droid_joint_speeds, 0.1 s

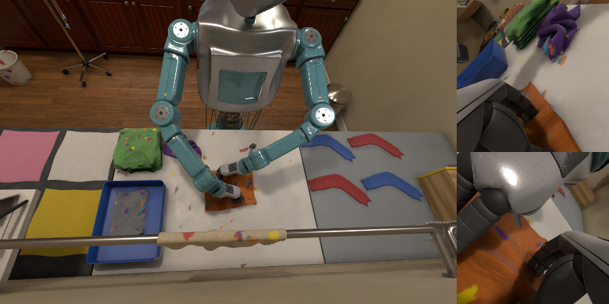R joints 71 16 -76 55 94 -51 -67, 591 -48 16, 19 0 -98, 2 100 0, 47, tips 15 15 125, 21 79 125, 4 75 125. L joints 78 13 -98 75 93 -39 -31, 477 -56 16, 0 -1 -100, -8 100 -1, 48, tips 15 -13 124, 21 -76 125, 4 -76 125. Torso joints 301. Base. Camera 800 -139 905, -44 9 -89, 4 100 9

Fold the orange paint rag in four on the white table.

[0.00, 0.00, 0.00, 0.00, 0.00, 0.00, 0.00, 0.59, 0.000, 0.009, 0.000, 0.000, -0.009, 0.000, 0.000, -0.014, 0.000, 0.00, 0.00, 0.00, 0.00, 0.00, 0.00, 0.00, 0.60, 0.000, -0.015, 0.000, 0.000, 0.012, 0.000, 0.000, 0.013, 0.000, 0.000, 0.000, 0.000, 0.00]
